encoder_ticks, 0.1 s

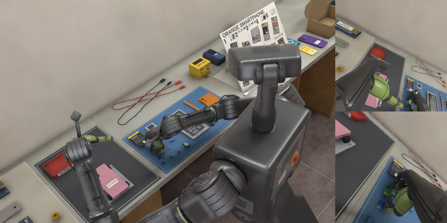R joints 49 17 -67 104 16 -98 75, 486 -31 5, 0 0 -100, 99 -17 0, 15, tips 17 25 107, 17 67 107, 7 44 71, -10 40 63, -21 39 57. L joints 47 41 -17 103 69 -86 79, 541 193 228, 3 -83 -56, -88 -29 38, 96, tips 15 12 123, 21 -106 124, 4 -106 125, -13 -107 122, -28 -104 102. Torso joints 434. Base. Camera -269 730 1148, 49 -57 -66, -80 -60 -8
2611,2246,1288,3227,2234,932,2902,15,17,25,107,17,67,107,7,44,71,-10,40,63,-21,39,57,2583,2515,1858,3224,2828,1072,2942,96,15,12,123,21,-106,124,4,-106,125,-13,-107,122,-28,-104,102,434,0,0,2048

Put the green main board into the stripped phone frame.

2618,2245,1295,3233,2242,921,2898,0,17,29,105,17,63,106,7,44,69,-10,40,61,-21,39,55,2583,2515,1858,3224,2828,1072,2942,96,15,12,123,21,-106,124,4,-106,125,-13,-107,122,-28,-104,102,434,0,0,2048
